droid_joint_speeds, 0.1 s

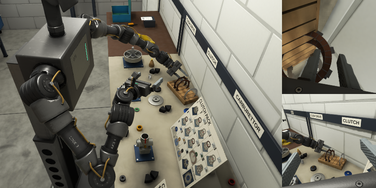R joints 36 24 -38 139 -42 -36 -116, 439 27 438, 45 89 -7, 89 -44 15, 110. L joints 40 55 -67 59 -7 15 10, 661 516 102, 80 -29 -52, 60 37 71, 31. Torso joints 928. Base. Camera 483 -863 1105, -7 75 -65, 99 11 3

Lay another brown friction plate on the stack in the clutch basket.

[0.00, 0.00, 0.00, 0.01, 0.00, 0.00, 0.00, 0.00, -0.01, 0.01, 0.00, 0.02, 0.00, 0.00, 0.00, 0.94, 0.000, 0.000, 0.000, 0.00]
